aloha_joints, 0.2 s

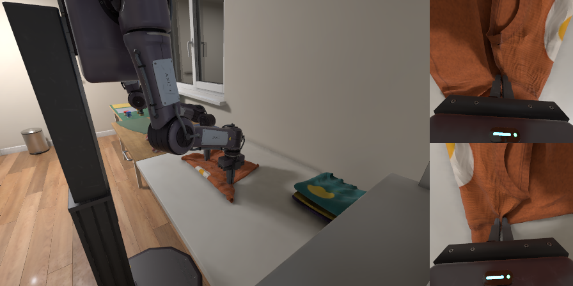R joints 2 5 -20 75 -27 -75 -44, 399 -110 816, -4 0 -100, 100 0 -4, 5. L joints 13 12 -26 65 -49 -67 -20, 429 134 817, -4 0 -100, -100 0 4, 4. Torso joints 939. Base. Camera -58 -679 1305, 51 77 -39, 83 -56 -1
[0.234, 0.207, -0.456, 1.142, -0.858, -1.173, -0.346, 0.03, 0.035, 0.094, -0.352, 1.303, -0.472, -1.314, -0.762, 0.04, 0.939, 0.000, 0.000, 0.000]

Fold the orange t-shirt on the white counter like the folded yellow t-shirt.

[0.233, 0.208, -0.457, 1.142, -0.858, -1.172, -0.346, 0.04, 0.033, 0.096, -0.355, 1.302, -0.470, -1.313, -0.762, 0.06, 0.939, 0.000, 0.000, 0.000]
